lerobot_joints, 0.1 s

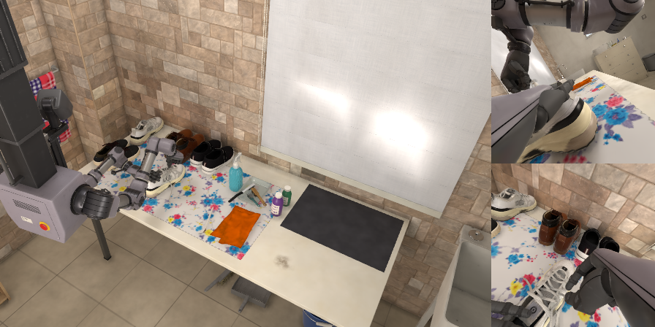R joints 43 -9 78 -3 -92 18, 660 -172 896, -13 25 -96, 97 -16 -17, 0, tips 14 38 124, 21 55 126, 5 43 72, -11 40 64, -27 38 57. L joints 38 -13 59 56 -92 -73, 551 -60 788, -14 -48 -87, -3 88 -48, 30, tips 56 -104 74, 30 -143 97, 5 -153 102, -20 -145 97, -44 -122 85. Torso joints 370. Base. Camera -801 -1124 2333, 73 25 -64, 35 -94 2
{"right_j1.pos": 43.4, "right_j2.pos": -8.8, "right_j3.pos": 77.9, "right_j4.pos": -2.6, "right_j5.pos": -92.4, "right_j6.pos": 18.0, "right_grip.pos": 0, "right_thumb_x.pos": 14.5, "right_thumb_y.pos": 38.0, "right_thumb_z.pos": 123.6, "right_index_x.pos": 21.1, "right_index_y.pos": 54.9, "right_index_z.pos": 125.8, "right_middle_x.pos": 5.0, "right_middle_y.pos": 43.4, "right_middle_z.pos": 71.8, "right_ring_x.pos": -11.4, "right_ring_y.pos": 40.4, "right_ring_z.pos": 63.9, "right_little_x.pos": -27.1, "right_little_y.pos": 37.9, "right_little_z.pos": 57.4, "left_j1.pos": 38.1, "left_j2.pos": -13.4, "left_j3.pos": 59.2, "left_j4.pos": 55.7, "left_j5.pos": -92.4, "left_j6.pos": -73.4, "left_grip.pos": 31, "left_thumb_x.pos": 56.0, "left_thumb_y.pos": -103.5, "left_thumb_z.pos": 74.1, "left_index_x.pos": 30.3, "left_index_y.pos": -142.9, "left_index_z.pos": 97.0, "left_middle_x.pos": 5.0, "left_middle_y.pos": -153.4, "left_middle_z.pos": 102.2, "left_ring_x.pos": -20.1, "left_ring_y.pos": -144.7, "left_ring_z.pos": 96.5, "left_little_x.pos": -44.3, "left_little_y.pos": -121.9, "left_little_z.pos": 85.0, "t1.pos": 369.9, "forward.pos": 0.0, "left.pos": 0.0, "turn_left.pos": 0.0}

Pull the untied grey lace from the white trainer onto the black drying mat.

{"right_j1.pos": 43.1, "right_j2.pos": -9.0, "right_j3.pos": 78.5, "right_j4.pos": -2.7, "right_j5.pos": -92.8, "right_j6.pos": 18.0, "right_grip.pos": 4, "right_thumb_x.pos": 14.7, "right_thumb_y.pos": 33.3, "right_thumb_z.pos": 123.9, "right_index_x.pos": 21.8, "right_index_y.pos": 60.6, "right_index_z.pos": 125.5, "right_middle_x.pos": 5.0, "right_middle_y.pos": 43.5, "right_middle_z.pos": 73.6, "right_ring_x.pos": -11.5, "right_ring_y.pos": 40.1, "right_ring_z.pos": 65.7, "right_little_x.pos": -27.2, "right_little_y.pos": 38.0, "right_little_z.pos": 59.1, "left_j1.pos": 37.1, "left_j2.pos": -13.9, "left_j3.pos": 59.3, "left_j4.pos": 52.5, "left_j5.pos": -92.4, "left_j6.pos": -72.1, "left_grip.pos": 15, "left_thumb_x.pos": 53.0, "left_thumb_y.pos": -104.5, "left_thumb_z.pos": 74.2, "left_index_x.pos": 28.3, "left_index_y.pos": -135.4, "left_index_z.pos": 105.1, "left_middle_x.pos": 5.0, "left_middle_y.pos": -153.2, "left_middle_z.pos": 102.6, "left_ring_x.pos": -18.1, "left_ring_y.pos": -136.0, "left_ring_z.pos": 105.3, "left_little_x.pos": -43.3, "left_little_y.pos": -119.0, "left_little_z.pos": 88.4, "t1.pos": 369.0, "forward.pos": 0.0, "left.pos": -0.2, "turn_left.pos": 0.0}
